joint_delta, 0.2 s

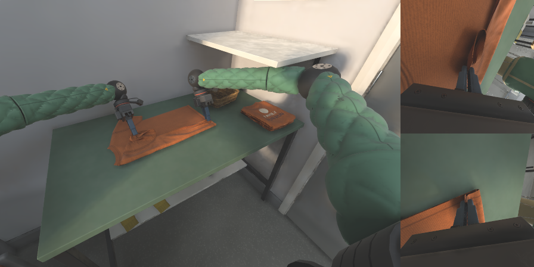R joints 94 42 -103 82 -75 105 -66, 817 -330 28, -45 -13 -88, -85 -23 47, 4. L joints 91 23 -102 72 -49 99 -27, 814 36 36, -64 -17 -75, -72 -20 66, 4. Torso joints 518. Base. Head -21 38. Camera 146 -33 509, 73 -28 -62, -35 -94 0

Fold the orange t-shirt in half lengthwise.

R510494477494512493495502 L490496501487501503492502 T501 B500500500
